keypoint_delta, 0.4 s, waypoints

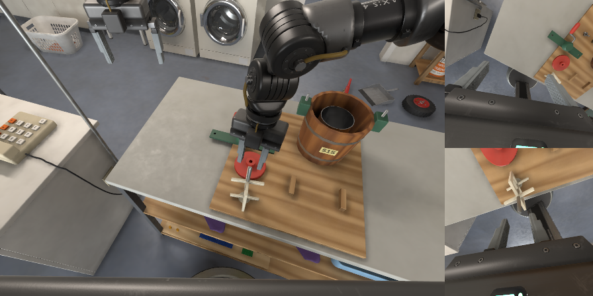R 69 449 284, -9 98 -19, 91 0 -41, 40. L -205 294 473, 0 100 0, 100 0 -1, 110. Camera 689, 0 81 58, 100 0 0

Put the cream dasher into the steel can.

R503555498500501500500501499 L500500500499500500499500499
